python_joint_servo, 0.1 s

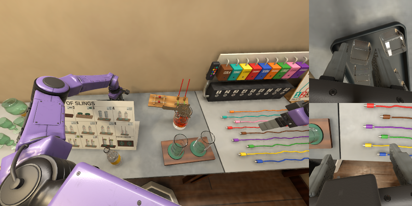R joints 141 72 45 108 -48 -89 21, 504 -337 1118, 21 15 -97, 57 -82 0, 94. L joints 95 51 46 64 95 66 -108, 558 459 856, 0 1 -100, -100 9 0, 42. Torso joints 826. Base. Head 20 51. Camera 122 26 1536, 59 21 -78, 34 -94 0
right.servo_j([2.460, 1.248, 0.783, 1.889, -0.836, -1.546, 0.375])
right.gripper.move(0.094)
left.servo_j([1.661, 0.884, 0.806, 1.122, 1.653, 1.161, -1.878])
left.gripper.move(0.042)
torso.move(0.826)
base.move(0.000, 0.000, 0.000)
head.move(0.348, 0.889)

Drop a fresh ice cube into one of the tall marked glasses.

left.gripper.move(0.002)
head.move(0.346, 0.889)
